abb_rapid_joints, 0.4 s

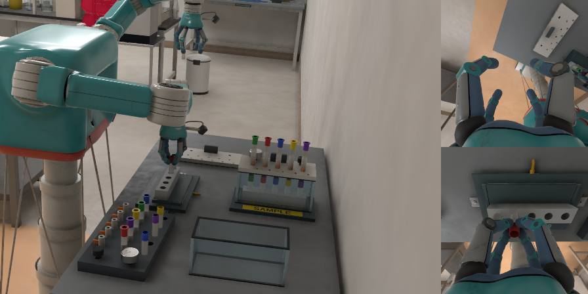R joints 86 18 -82 102 -96 82 59, 332 26 910, 0 -1 -100, -74 -67 0, 10, tips 0 -12 122, 11 0 123, 0 12 122, -13 0 123. L joints 67 106 -40 115 -62 106 12, 317 440 1168, -1 0 -100, 92 -39 -1, 71, tips 0 42 123, 42 0 123, 0 -42 123, -42 0 123. Torso joints 462. Base. Camera 551 -1518 1555, -5 93 -36, 99 8 8
T_ROB_R: MoveAbsJ [86.4,17.8,-82.1,101.6,-96.3,82.2,58.7], vmax, fine, tool0;
T_ROB_R: g_MoveTo 10.5;
T_ROB_R: Set_thumb [0.0,-11.6,122.0];
T_ROB_R: Set_index [11.3,0.0,122.7];
T_ROB_R: Set_middle [0.0,12.3,122.5];
T_ROB_R: Set_ring [-12.5,0.0,122.8];
T_ROB_L: MoveAbsJ [67.5,106.0,-39.6,115.3,-62.4,105.6,11.7], vmax, fine, tool0;
T_ROB_L: g_MoveTo 70.7;
T_ROB_L: Set_thumb [0.0,41.8,122.7];
T_ROB_L: Set_index [42.0,0.0,122.7];
T_ROB_L: Set_middle [0.0,-42.3,122.7];
T_ROB_L: Set_ring [-41.7,0.0,122.9];
Set_torso [462.2];
Set_base [0.0,0.0,0.0];

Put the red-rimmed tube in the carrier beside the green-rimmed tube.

T_ROB_R: MoveAbsJ [85.7,17.4,-82.8,101.3,-97.2,81.6,58.8], vmax, fine, tool0;
T_ROB_R: g_MoveTo 0.0;
T_ROB_R: Set_thumb [0.0,0.1,115.3];
T_ROB_R: Set_index [-8.1,0.0,111.2];
T_ROB_R: Set_middle [0.0,-6.2,110.9];
T_ROB_R: Set_ring [7.4,0.0,110.9];
T_ROB_L: g_MoveTo 70.9;
T_ROB_L: Set_thumb [0.0,42.8,122.7];
T_ROB_L: Set_index [42.3,0.0,122.7];
T_ROB_L: Set_middle [0.0,-42.4,122.6];
T_ROB_L: Set_ring [-42.3,0.0,122.9];
